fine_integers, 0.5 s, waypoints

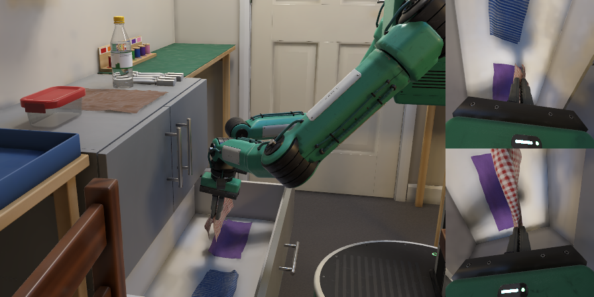R 593 -164 458, 16 -1 -99, 99 0 16, 3. L 586 32 456, 15 0 -99, 99 0 15, 4. Base. Camera 249 1363 1127, 22 -92 -32, -97 -23 0
59312,-16387,45826,21418,21325,1636,269,58639,3179,45618,21404,21431,1610,363,0,0,0

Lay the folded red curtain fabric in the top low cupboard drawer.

60887,-16529,41326,21190,21077,2182,493,60214,3036,41118,21179,21209,2112,0,-3,60,1
